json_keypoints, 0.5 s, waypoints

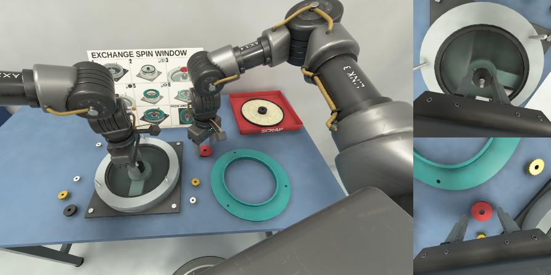R 492 -178 33, 0 0 -100, -41 91 0, 65. L 486 55 55, 0 0 -100, -96 28 0, 40. Base. Camera 124 -31 526, 62 -26 -74, -39 -92 0
{"right": {"points": [491.8, -178.2, 152.7, 509.4, -216.8, 32.7, 475.1, -139.5, 32.6]}, "left": {"points": [485.8, 55.2, 175.3, 457.1, 63.2, 55.3, 514.2, 46.5, 55.3]}, "base": [0.0, 0.0, 0.000]}

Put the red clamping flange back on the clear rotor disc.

{"right": {"points": [492.4, -178.5, 138.6, 510.0, -217.1, 18.6, 475.7, -139.8, 18.6]}, "left": {"points": [485.0, 55.4, 175.1, 450.6, 65.2, 55.1, 519.2, 45.1, 55.1]}}
